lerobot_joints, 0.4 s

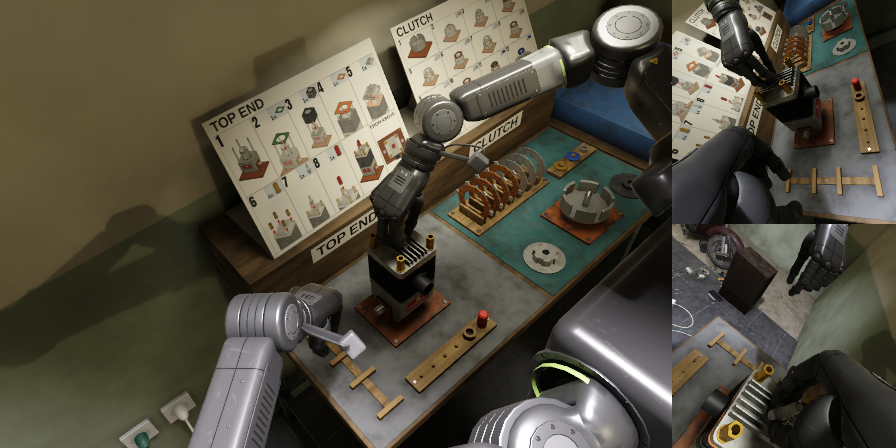R joints 106 28 -111 97 126 -45 -40, 423 3 1082, 0 -1 -100, -5 100 -1, 13, tips 15 32 123, 24 59 125, 7 61 125, -10 41 56, -22 41 51. L joints 111 81 -110 129 103 -53 -16, 338 238 1092, 0 0 -100, -50 87 0, 13, tips 15 -27 124, 15 -67 125, 7 -44 74, -10 -40 66, -22 -39 59. Torso joints 392. Base. Camera -41 435 1787, 58 -37 -72, -62 -78 -10
{"right_j1.pos": 106.0, "right_j2.pos": 27.6, "right_j3.pos": -110.8, "right_j4.pos": 96.6, "right_j5.pos": 126.3, "right_j6.pos": -44.7, "right_j7.pos": -40.1, "right_grip.pos": 13, "right_thumb_x.pos": 15.0, "right_thumb_y.pos": 32.3, "right_thumb_z.pos": 123.5, "right_index_x.pos": 24.3, "right_index_y.pos": 58.7, "right_index_z.pos": 124.5, "right_middle_x.pos": 7.2, "right_middle_y.pos": 61.5, "right_middle_z.pos": 125.0, "right_ring_x.pos": -10.1, "right_ring_y.pos": 41.2, "right_ring_z.pos": 56.5, "right_little_x.pos": -21.8, "right_little_y.pos": 41.5, "right_little_z.pos": 51.2, "left_j1.pos": 111.2, "left_j2.pos": 80.9, "left_j3.pos": -109.8, "left_j4.pos": 128.8, "left_j5.pos": 102.8, "left_j6.pos": -52.8, "left_j7.pos": -16.1, "left_grip.pos": 13, "left_thumb_x.pos": 14.6, "left_thumb_y.pos": -27.4, "left_thumb_z.pos": 124.2, "left_index_x.pos": 15.1, "left_index_y.pos": -66.7, "left_index_z.pos": 125.4, "left_middle_x.pos": 6.5, "left_middle_y.pos": -43.7, "left_middle_z.pos": 74.4, "left_ring_x.pos": -10.3, "left_ring_y.pos": -40.4, "left_ring_z.pos": 66.0, "left_little_x.pos": -21.7, "left_little_y.pos": -39.5, "left_little_z.pos": 59.2, "t1.pos": 392.1, "forward.pos": 0.0, "left.pos": 0.0, "turn_left.pos": 0.0}

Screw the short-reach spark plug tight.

{"right_j1.pos": 120.1, "right_j2.pos": 24.0, "right_j3.pos": -127.3, "right_j4.pos": 106.9, "right_j5.pos": 113.1, "right_j6.pos": -24.4, "right_j7.pos": -1.3, "right_grip.pos": 0, "right_thumb_x.pos": 17.9, "right_thumb_y.pos": 56.5, "right_thumb_z.pos": 113.6, "right_index_x.pos": 21.5, "right_index_y.pos": 47.2, "right_index_z.pos": 119.8, "right_middle_x.pos": 5.6, "right_middle_y.pos": 47.4, "right_middle_z.pos": 118.1, "right_ring_x.pos": -10.7, "right_ring_y.pos": 42.9, "right_ring_z.pos": 55.8, "right_little_x.pos": -21.2, "right_little_y.pos": 40.8, "right_little_z.pos": 51.3, "left_j1.pos": 111.1, "left_j2.pos": 80.8, "left_j3.pos": -109.8, "left_j4.pos": 128.8, "left_j5.pos": 102.7, "left_j6.pos": -52.8, "left_j7.pos": -16.0, "left_grip.pos": 13, "left_thumb_x.pos": 14.6, "left_thumb_y.pos": -27.6, "left_thumb_z.pos": 124.2, "left_index_x.pos": 15.3, "left_index_y.pos": -66.5, "left_index_z.pos": 125.0, "left_middle_x.pos": 5.7, "left_middle_y.pos": -43.9, "left_middle_z.pos": 74.2, "left_ring_x.pos": -10.3, "left_ring_y.pos": -40.4, "left_ring_z.pos": 66.1, "left_little_x.pos": -21.3, "left_little_y.pos": -39.5, "left_little_z.pos": 58.5, "t1.pos": 392.4, "forward.pos": 0.0, "left.pos": 0.1, "turn_left.pos": 0.0}
